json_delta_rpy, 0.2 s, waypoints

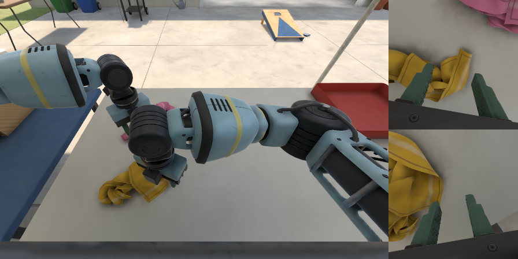R 359 76 114, 0 0 -100, -42 -91 0, 36. L 521 183 125, -6 -5 -100, 65 -76 0, 55. Base. Head 0 50. Camera 190 0 529, 64 0 -77, 0 -100 0

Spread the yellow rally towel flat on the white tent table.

{"right": {"position": {"x": -2.9, "y": 32.4, "z": -14.2}, "rotation": {"roll": 0.2, "pitch": -0.3, "yaw": -7.7}}, "left": {"position": {"x": 4.5, "y": -17.6, "z": -14.0}, "rotation": {"roll": -1.0, "pitch": 0.5, "yaw": -3.6}}, "base": {"forward": 0.1, "left": -0.1, "turn_left": 0.0}}
